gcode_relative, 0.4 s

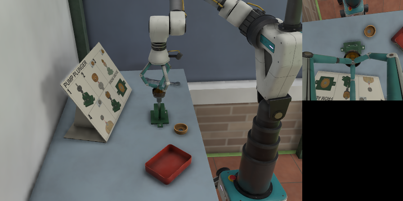R 474 -92 960, 0 0 -100, 65 76 0, 11, tips 0 -9 164, 10 6 166, -11 7 166. Camera 613 975 1625, -8 -83 -55, -99 11 -3

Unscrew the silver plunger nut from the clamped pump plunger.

G91 G1 X0.0 Y0.0 Z0.6 A0.2 B0.1 C49.1 S18.4
M100 (thumb) 0.0 -1.0 0.9
